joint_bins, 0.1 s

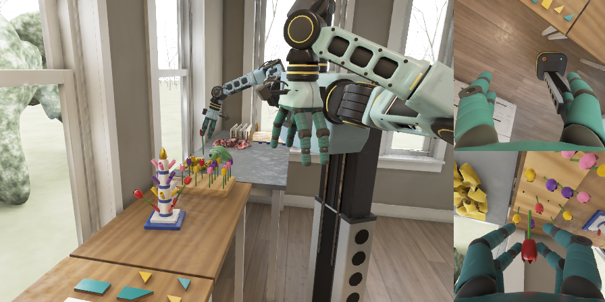R joints 58 124 -87 91 -59 51 56, 241 -677 271, 32 -3 -95, 17 99 3, 40, tips 19 -28 131, 19 28 131, -19 18 132, -19 -19 132. L joints 106 91 -73 132 -66 114 -44, 296 331 450, 0 0 -100, 0 -100 0, 112, tips 19 66 131, 19 -66 131, -19 -66 131, -19 66 131. Torso joints 812. Base. Camera 607 854 604, -29 -92 -26, -95 30 1

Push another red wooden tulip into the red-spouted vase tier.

119 120 141 131 124 133 152 93 128 128 128 128 128 128 128 128 128 128 128 128 128 128 128 128 128 128 128 255 128 128 128 128 128 128 128 128 128 128 128 128 128 128 128 128
